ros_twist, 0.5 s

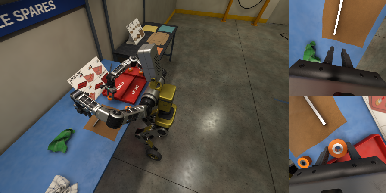R 438 102 78, 10 23 -97, 92 -38 0, 55. L 419 405 203, 0 0 -100, -100 0 0, 25. Base. Camera -159 777 1005, 24 -63 -74, -94 -35 0

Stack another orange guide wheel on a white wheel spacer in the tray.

right_twist: {linear: {x: 0.021, y: -0.209, z: 0.042}, angular: {x: 0.00, y: -0.01, z: -0.45}}
right_gripper: {position: 0.047}
left_twist: {linear: {x: 0.000, y: 0.000, z: 0.000}, angular: {x: 0.00, y: 0.00, z: 0.00}}
left_gripper: {position: 0.025}
cmd_vel: {linear: {x: 0.000, y: 0.000}, angular: {z: 0.000}}
